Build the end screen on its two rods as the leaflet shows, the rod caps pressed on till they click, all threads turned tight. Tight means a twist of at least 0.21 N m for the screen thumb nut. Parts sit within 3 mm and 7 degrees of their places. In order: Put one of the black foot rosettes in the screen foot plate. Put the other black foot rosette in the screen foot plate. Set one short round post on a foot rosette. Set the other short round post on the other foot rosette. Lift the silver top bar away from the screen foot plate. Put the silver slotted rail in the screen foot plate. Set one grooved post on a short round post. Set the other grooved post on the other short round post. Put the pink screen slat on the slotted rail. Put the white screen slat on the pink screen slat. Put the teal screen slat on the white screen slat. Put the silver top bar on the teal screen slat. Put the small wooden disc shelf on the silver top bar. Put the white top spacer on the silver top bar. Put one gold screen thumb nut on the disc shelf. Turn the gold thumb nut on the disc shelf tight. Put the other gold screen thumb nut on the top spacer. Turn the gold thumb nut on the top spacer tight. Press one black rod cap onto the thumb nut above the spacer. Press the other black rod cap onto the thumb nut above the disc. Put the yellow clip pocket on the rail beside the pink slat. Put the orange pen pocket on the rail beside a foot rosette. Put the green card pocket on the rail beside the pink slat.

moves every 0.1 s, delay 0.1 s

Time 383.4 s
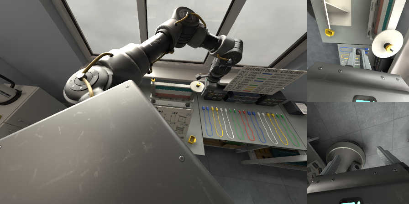C557 R555747151500600500482499402110e585622136 L580638360500600500527500596014e524546362 E555557

L503484549501490500500
L502489544501492500500
L501495535500494500500
L500501522500496500500
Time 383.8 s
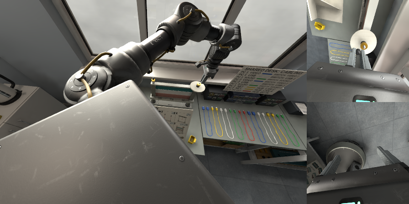C557 R555747152500600500482500402110e585622136 L581633377500600500516500599014e525545361 E555557

L500507510
L499510502
L499510499
L500506500
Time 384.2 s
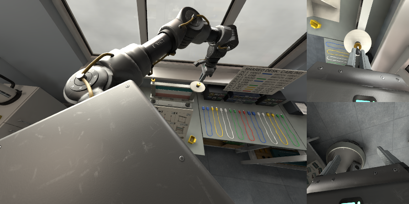C557 R555747152500600500482500402110e585622136 L581636381500600500513500599014e526548360 E555557

hold
hold
L500500499
hold
L500501500
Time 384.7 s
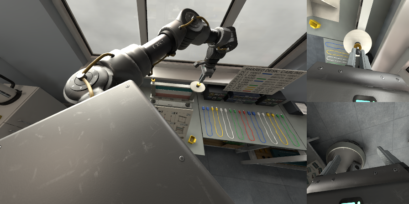C557 R555747151500600500482500402110e585622136 L581637381500600500513500599014e526549359 E555557

L500504500
L500505499
L500505499
L500505500
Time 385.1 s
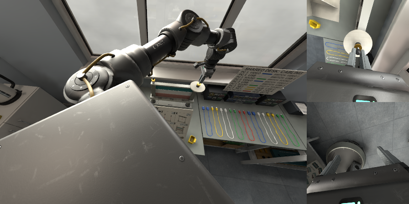C557 R555747151500600500482500402110e585622136 L581639381500600500513500599014e527550359 E555557

L500505500
L500505500
L500505500
hold
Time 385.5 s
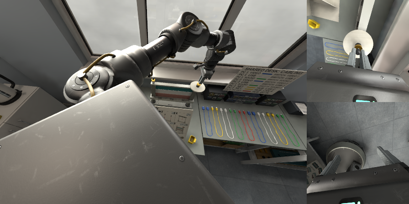C557 R555747152500600500482500402110e585622136 L581641381500600500513500599014e527552359 E555557

L500502500
hold
hold
L500505500
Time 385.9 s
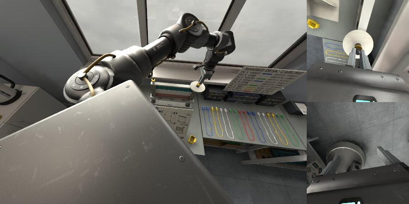C557 R555747152500600500482500402110e585622136 L582641381500600500513500599014e527552359 E555557

L500508500
L499511500
L499513500
L499513500
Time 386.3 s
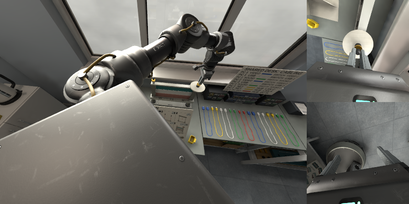C557 R555747152500600500482500402110e586622137 L582642382501600501513499599014e528552360 E555557

hold
hold
L500508500
L500505500
L500501500
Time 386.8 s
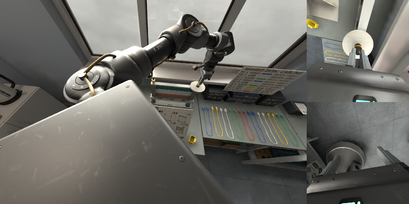C557 R555747152500600500482500402110e586622136 L582642382500600500513500599014e528553360 E555557

L500498500
L500497500
hold
hold
L500497500500500500540
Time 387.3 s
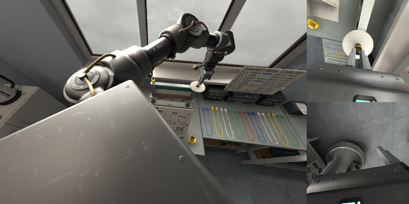C557 R555747151500600500482499402110e585622136 L581642381500600500514500599014e527552359 E555557

L500497500500500500540
L499498499500500500540
L499501499500500500540
L499501500500500500527
